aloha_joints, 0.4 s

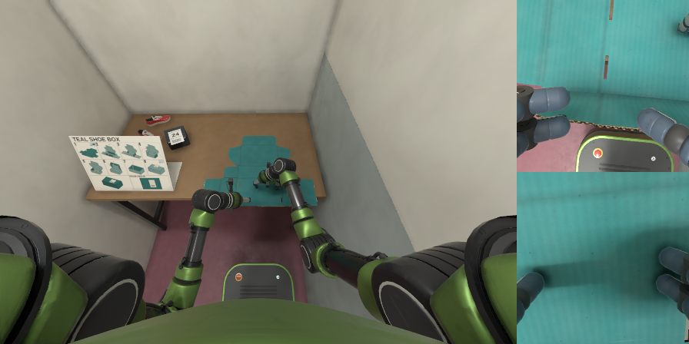R joints -14 12 84 36 -81 101, 548 -46 19, 11 -3 -99, -1 -100 2, 90, tips 0 -56 145, 12 52 147, -12 50 146. L joints -12 -17 127 31 -81 95, 433 113 116, 44 7 -90, 0 -100 -7, 47, tips 0 33 130, 12 -31 130, -12 -31 131. Torso joints 665. Base. Head 0 57. Camera 100 0 857, 54 0 -84, 0 -100 0
[-0.204, -0.296, 2.224, 0.542, -1.406, 1.653, 0.37, 0.000, 0.033, 0.130, 0.012, -0.031, 0.130, -0.012, -0.031, 0.131, -0.242, 0.202, 1.467, 0.632, -1.413, 1.762, 0.71, 0.000, -0.056, 0.145, 0.012, 0.052, 0.147, -0.012, 0.050, 0.146, 0.665, 0.000, 0.000, 0.000, 0.000, 0.996]

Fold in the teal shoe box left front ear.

[-0.130, -0.386, 2.266, 0.401, -1.064, 2.364, 0.37, 0.000, 0.033, 0.130, 0.012, -0.031, 0.130, -0.012, -0.031, 0.130, -0.251, 0.205, 1.444, 0.606, -1.404, 1.760, 0.70, 0.000, -0.053, 0.146, 0.012, 0.052, 0.147, -0.012, 0.052, 0.147, 0.664, 0.000, 0.000, 0.000, -0.001, 0.996]
